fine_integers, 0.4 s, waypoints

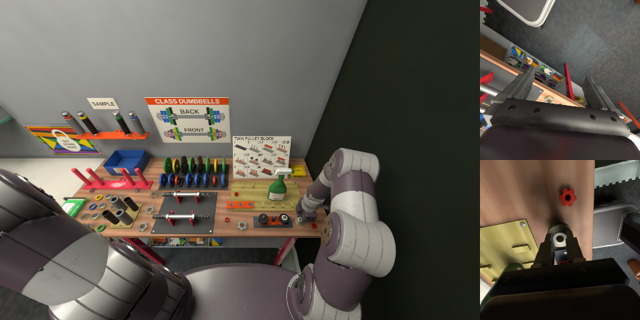R 382 -303 781, 0 0 -100, -100 1 0, 26. L 166 401 903, 0 0 -100, -42 91 0, 94. Base. Camera 23 0 1541, 71 0 -70, 0 -100 0
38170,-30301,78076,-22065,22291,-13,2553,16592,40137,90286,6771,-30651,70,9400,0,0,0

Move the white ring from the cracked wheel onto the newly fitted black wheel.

38235,-28938,82050,-22066,22291,-13,131,16584,40143,90284,6773,-30656,75,9400,-17,-3,0
